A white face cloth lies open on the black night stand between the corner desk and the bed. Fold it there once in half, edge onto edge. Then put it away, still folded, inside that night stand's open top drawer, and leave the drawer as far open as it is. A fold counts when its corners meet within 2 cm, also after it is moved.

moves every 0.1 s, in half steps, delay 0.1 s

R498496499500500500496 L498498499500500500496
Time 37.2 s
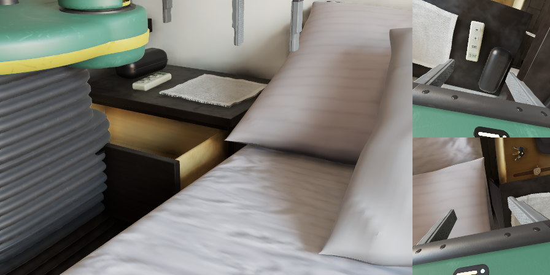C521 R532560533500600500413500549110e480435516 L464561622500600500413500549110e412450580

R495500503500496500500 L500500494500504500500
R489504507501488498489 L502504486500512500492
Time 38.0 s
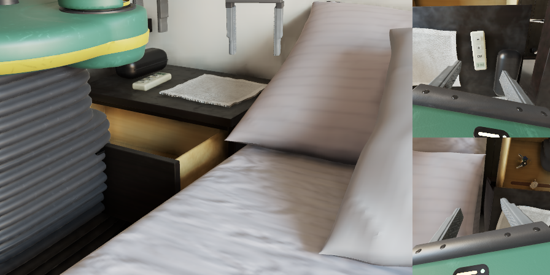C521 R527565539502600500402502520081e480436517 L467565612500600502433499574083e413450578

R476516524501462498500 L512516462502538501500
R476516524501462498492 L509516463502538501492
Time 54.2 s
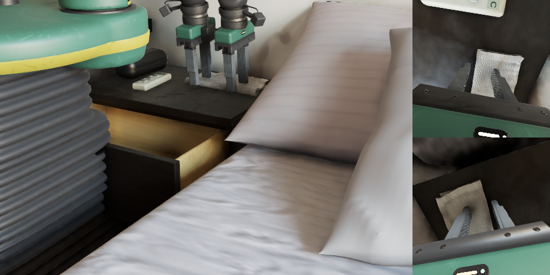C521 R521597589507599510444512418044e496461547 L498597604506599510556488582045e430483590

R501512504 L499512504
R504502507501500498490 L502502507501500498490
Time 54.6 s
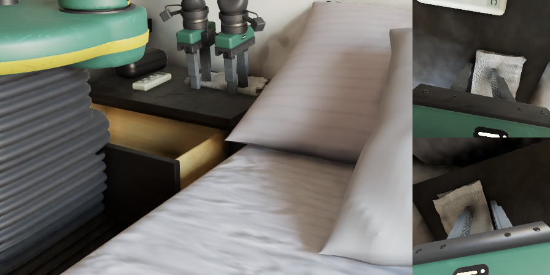C521 R522600590507599510444513418034e497464549 L499600605507599510556487582035e431485590

R505498510 L505500510
R504500507500500500490 L504500507500500500490
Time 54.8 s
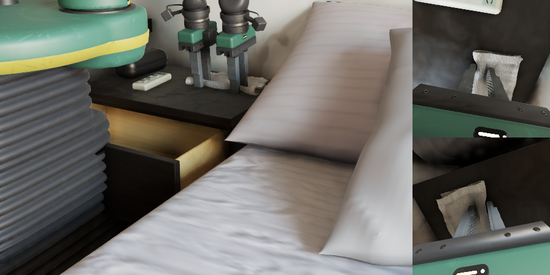C521 R523600591507599510444512418024e497464549 L499600606507599510556488582025e431486590

R505500510 L505500510500500500500
R504500507 L503502509
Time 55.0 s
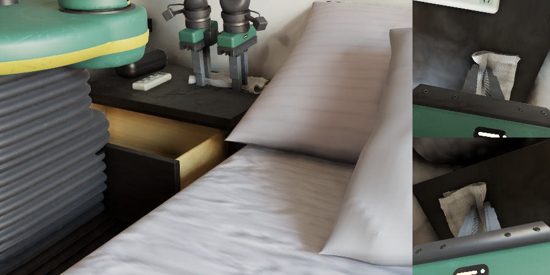C521 R523600592507599510444513418015e497465550 L500599607507599511556487582015e431487591

hold
R501500502
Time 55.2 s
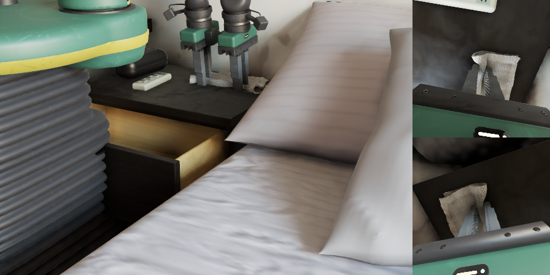C521 R524600593507599510444513418015e498465550 L501599608507599510556487582015e432488591

hold
R500500500500500500492 L498502499500500500492
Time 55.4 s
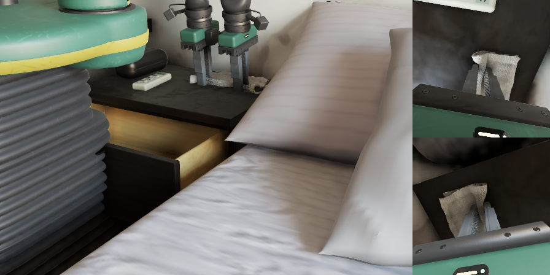C521 R524599593507599510444513418015e498466550 L501599608507599510556487582015e432488591

R500500500500500500492 L499502502500500500492
R498502499500500500494 L498502499499500502495
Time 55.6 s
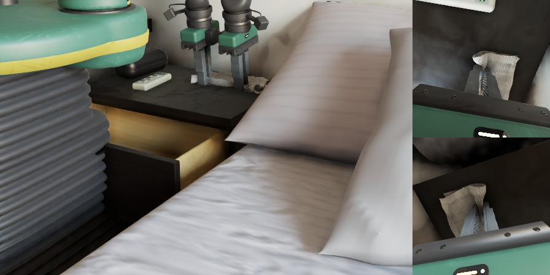C521 R524599593507599510444513418010e498466550 L501599608507599511556487582010e432488591

R498502499500500500495 L496502499499500502495
R498502499500500500495
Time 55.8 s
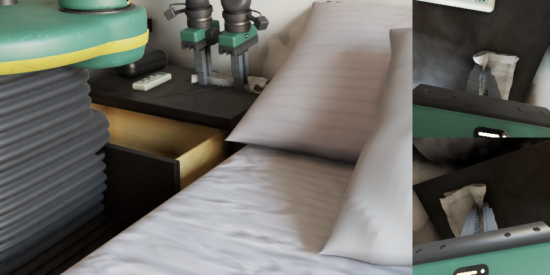C521 R524599593507599511444513418009e498466550 L501599608507599511556487582008e432488591

hold
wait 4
R497480497497500503500 L497482497496500501500
